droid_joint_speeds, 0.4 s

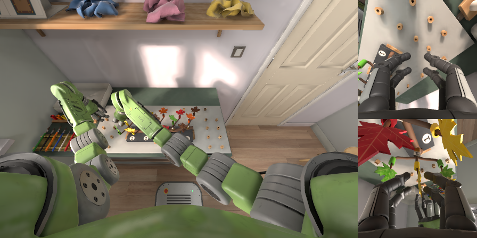R joints -50 39 17 52 156 99 47, 497 339 1023, 20 40 -90, -89 45 0, 27, tips 18 -22 146, 18 22 146, -18 21 146, -18 -22 147. L joints 38 31 27 48 142 134 -49, 549 496 983, 12 -17 -98, 81 59 0, 27, tips 19 21 147, 18 -22 147, -18 -21 147, -18 21 147. Torso joints 798. Base. Head 0 57. Camera 104 4 1632, 54 0 -84, 0 -100 0

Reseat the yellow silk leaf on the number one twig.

[0.03, -0.06, 0.29, 0.13, -0.26, 0.52, -0.23, 0.78, 0.000, 0.000, 0.000, 0.000, 0.000, 0.000, 0.000, 0.000, 0.000, 0.000, 0.000, 0.000, 0.00, 0.00, 0.00, 0.00, 0.00, 0.00, 0.00, 0.78, 0.000, 0.000, 0.000, 0.000, 0.000, 0.000, 0.000, 0.000, 0.000, 0.000, 0.000, 0.000, 0.000, 0.000, 0.000, 0.000, 0.00, 0.00]
